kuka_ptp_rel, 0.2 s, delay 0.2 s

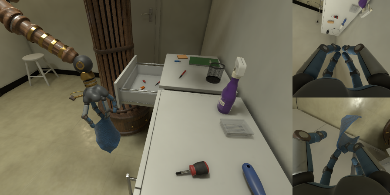R joints 67 81 -131 105 49 -42 -50, 611 -390 701, 30 6 -95, -36 93 -6, 125, tips 0 -72 179, 10 2 175, 0 72 179, -12 -1 176. L joints 25 93 -64 112 59 -92 15, 738 -61 1343, 70 -26 -67, -20 83 -52, 13, tips 0 17 179, 17 0 179, 0 -16 179, -16 0 179. Torso joints 350. Camera 1188 -504 1223, -67 45 -59, 56 83 -1

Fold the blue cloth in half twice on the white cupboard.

R: PTP_REL {A1 0.00, A2 -0.05, A3 -0.02, A4 -0.03, A5 -0.05, A6 0.01, A7 0.01}
R: GRIP(124.9)
L: PTP_REL {A1 0.12, A2 0.02, A3 -0.01, A4 0.05, A5 0.06, A6 0.07, A7 -0.02}
L: GRIP(13.7)
